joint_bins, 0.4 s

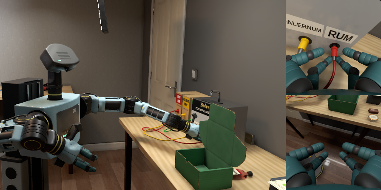R joints 90 123 -75 138 -43 56 -134, 352 -284 153, 51 64 -57, 78 -62 0, 33, tips 19 -25 109, 19 25 109, -19 21 131, -19 -21 131. L joints 84 45 -90 79 -155 63 12, 723 360 65, 78 42 -46, 59 -74 32, 34, tips 19 25 110, 19 -25 109, -19 -9 131, -19 12 133. Torso joints 607. Base. Camera 703 -1087 546, -22 96 -18, 97 23 4

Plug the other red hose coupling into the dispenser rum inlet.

127 126 129 128 127 127 129 75 128 128 128 128 128 128 128 128 128 128 128 128 135 111 122 104 139 137 95 76 128 128 128 128 128 128 128 118 133 128 128 128 128 128 128 128
